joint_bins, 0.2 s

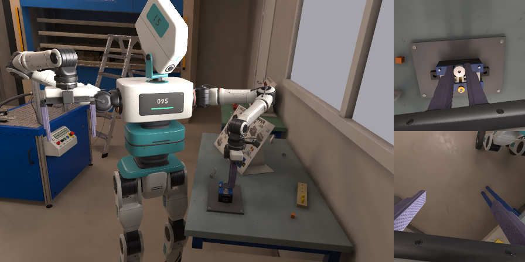R joints 17 118 11 121 -52 99 -148, 284 -370 325, 0 0 -100, 0 100 0, 128. L joints 103 54 -114 118 -90 74 128, 396 233 77, 1 0 -100, 90 -43 1, 21. Torso joints 403. Base. Camera 1260 -378 678, -84 42 -33, 43 90 6

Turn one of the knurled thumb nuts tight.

128 128 128 128 128 128 128 255 124 129 131 127 127 129 40 0 128 128 128 128
